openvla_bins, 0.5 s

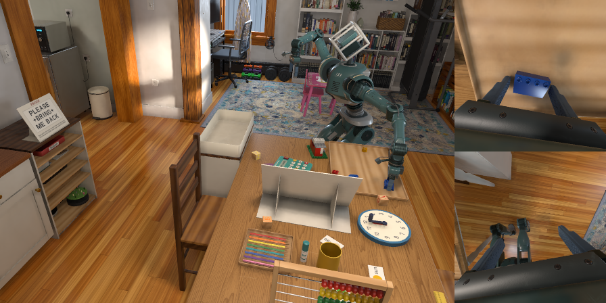R 494 -593 2502, -1 87 49, -14 -49 86, 110. L 853 171 1759, 0 87 49, 39 -45 80, 78. Base. Camera 1768, 1 -87 -49

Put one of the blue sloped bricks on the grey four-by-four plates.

128 128 128 128 128 128 255 128 129 129 128 128 128 122 128 128 128
